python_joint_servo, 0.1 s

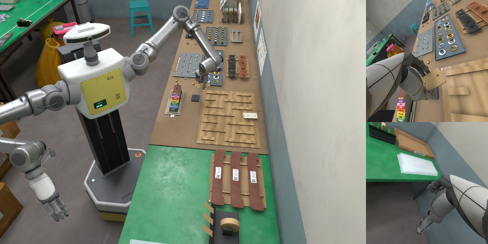R joints 7 96 -10 135 62 -59 56, 517 -427 190, 0 0 -100, 100 0 0, 104, tips 9 -10 133, 25 112 135, 7 113 135, -11 113 131. L joints 60 124 -95 114 -91 89 -19, 195 620 114, 1 1 -100, 93 -38 0, 45, tips 13 -19 134, 26 -81 135, 7 -81 135, -11 -45 61. Torso joints 658. Base. Camera 1272 -376 1139, -58 45 -68, 62 78 -2
right.servo_j([0.122, 1.682, -0.175, 2.348, 1.089, -1.031, 0.971])
right.gripper.move(0.104)
right.move_thumb(0.009, -0.010, 0.133)
right.move_index(0.025, 0.112, 0.135)
right.move_middle(0.007, 0.113, 0.135)
right.move_ring(-0.011, 0.113, 0.131)
left.servo_j([1.050, 2.157, -1.656, 1.996, -1.584, 1.554, -0.339])
left.gripper.move(0.045)
left.move_thumb(0.013, -0.019, 0.134)
left.move_index(0.026, -0.081, 0.135)
left.move_middle(0.007, -0.081, 0.135)
left.move_ring(-0.011, -0.045, 0.061)
torso.move(0.658)
base.move(0.000, 0.000, 0.000)

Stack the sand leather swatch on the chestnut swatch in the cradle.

right.servo_j([0.120, 1.683, -0.173, 2.348, 1.089, -1.030, 0.971])
left.servo_j([1.026, 2.213, -1.687, 2.021, -1.441, 1.554, -0.167])
left.gripper.move(0.030)
left.move_thumb(0.014, -0.034, 0.132)
left.move_index(0.025, -0.073, 0.134)
left.move_middle(0.007, -0.073, 0.133)
left.move_ring(-0.011, -0.046, 0.060)
